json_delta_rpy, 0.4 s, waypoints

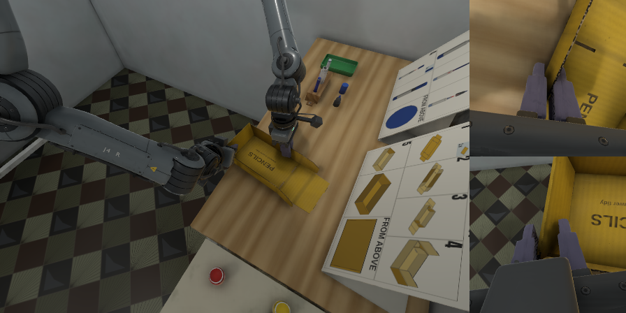R 283 -102 841, -8 74 -67, 99 12 1, 26. L 451 -18 829, 25 -1 -97, 6 -100 3, 10. Base. Camera 530 -448 1445, -30 45 -84, 86 50 -4

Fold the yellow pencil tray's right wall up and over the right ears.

{"right": {"position": {"x": 7.0, "y": 2.9, "z": 3.2}, "rotation": {"roll": 7.1, "pitch": -2.2, "yaw": -10.2}, "grip": 0.42}, "left": {"position": {"x": 2.0, "y": 1.7, "z": -0.8}, "rotation": {"roll": -0.9, "pitch": 0.3, "yaw": -12.1}, "grip": 0.00}, "base": {"forward": 0.2, "left": 0.2, "turn_left": 0.0}}
